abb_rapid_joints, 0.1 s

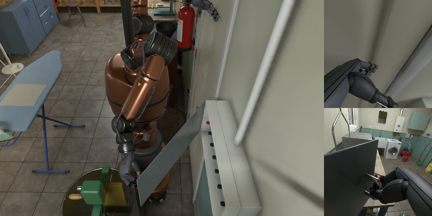R joints 46 37 -59 113 -37 -44 105, 84 -731 1339, 56 -31 -76, -48 -88 0, 0, tips 12 35 103, 17 41 105, 3 47 105, -11 44 102. L joints -38 -5 5 127 -59 17 129, 372 -73 1671, 18 -85 -49, -93 -30 18, 81, tips 13 10 103, 18 -89 104, 3 -89 105, -11 -90 102. Torso joints 537. Camera 170 -1133 2089, -1 72 -69, 100 1 0
T_ROB_R: MoveAbsJ [46.3,37.2,-59.0,112.8,-37.0,-44.3,105.4], vmax, fine, tool0;
T_ROB_R: g_MoveTo 0.0;
T_ROB_R: Set_thumb [12.4,34.9,103.5];
T_ROB_R: Set_index [17.4,40.8,105.0];
T_ROB_R: Set_middle [3.3,47.3,104.6];
T_ROB_R: Set_ring [-10.7,43.7,102.2];
T_ROB_L: MoveAbsJ [-37.6,-4.6,4.9,127.1,-58.6,17.4,129.5], vmax, fine, tool0;
T_ROB_L: g_MoveTo 80.6;
T_ROB_L: Set_thumb [12.6,10.3,103.3];
T_ROB_L: Set_index [17.8,-89.0,104.3];
T_ROB_L: Set_middle [3.3,-89.5,105.3];
T_ROB_L: Set_ring [-10.6,-90.1,102.1];
Set_torso [536.7];

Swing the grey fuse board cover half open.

T_ROB_R: MoveAbsJ [44.0,35.1,-62.4,121.7,-31.2,-46.6,102.2], vmax, fine, tool0;
T_ROB_R: Set_thumb [16.1,58.7,91.2];
T_ROB_R: Set_index [15.9,25.4,97.2];
T_ROB_R: Set_middle [3.4,40.5,101.1];
T_ROB_R: Set_ring [-9.7,38.8,100.0];
T_ROB_L: MoveAbsJ [-37.5,-4.7,4.6,127.2,-58.1,17.1,128.7], vmax, fine, tool0;
